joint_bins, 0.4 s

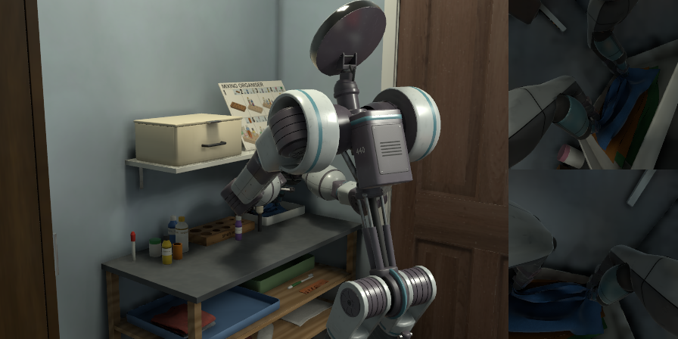R joints 61 17 -13 60 23 -47 5, 991 -294 56, 26 10 -96, 97 -3 26, 3, tips 20 47 153, 30 65 156, 6 76 153. L joints 73 -1 -63 56 -4 -55 51, 936 -155 50, 36 15 -92, -92 21 -32, 0, tips 21 -43 153, 30 -62 155, 6 -59 153. Torso joints 511. Base. Camera -1296 1068 718, 86 -47 -19, -48 -88 0

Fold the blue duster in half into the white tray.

119 131 134 149 122 122 140 0 128 128 128 128 128 128 128 128 128 126 134 126 148 122 118 126 1 128 128 128 128 128 128 128 128 128 128 128 128 128
